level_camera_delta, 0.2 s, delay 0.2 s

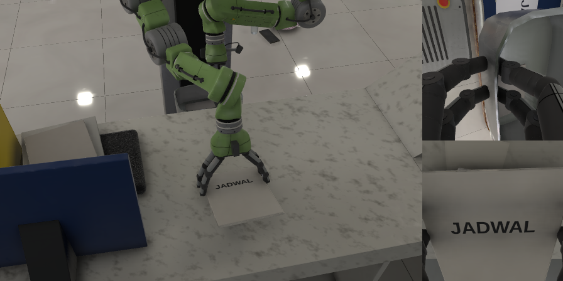R 55 847 641, 8 94 -33, 97 0 24, 126, tips 18 -80 142, 18 80 142, -18 80 142, -18 -80 142. L 20 932 1108, 5 93 -35, 11 -36 -93, 0, tips 18 3 145, 18 -11 144, -18 -9 145, -18 4 145. Camera 1663, 0 73 68, 100 0 0

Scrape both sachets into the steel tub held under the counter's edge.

R492498422498505500500t500518506i500474508m500475507r500526508 L500499500499500501500t502473482i499541470m499543464r499460466
